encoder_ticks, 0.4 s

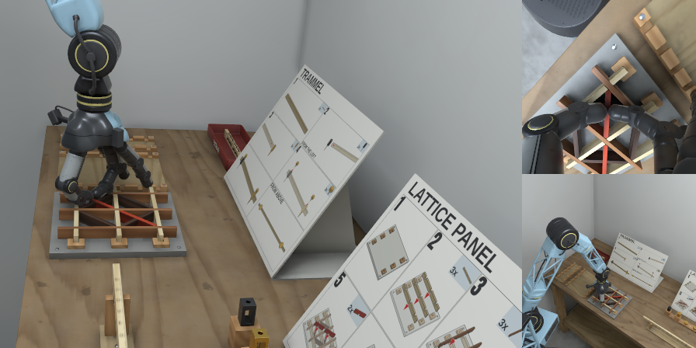R joints 38 27 6 128 -7 25 -54, 480 -268 19, 0 0 -100, 88 47 0, 1, tips 0 -15 158, 30 118 162, 0 9 160, -30 119 161. Torso joints 490. Camera 115 -1386 569, 51 78 -38, 86 -50 11
2481,2354,2122,3505,1966,2336,1436,1,0,-15,158,30,118,162,0,9,160,-30,119,161,490

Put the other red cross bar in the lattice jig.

2482,2355,2122,3505,1967,2336,1435,25,0,-26,159,30,123,158,0,23,160,-30,123,158,490
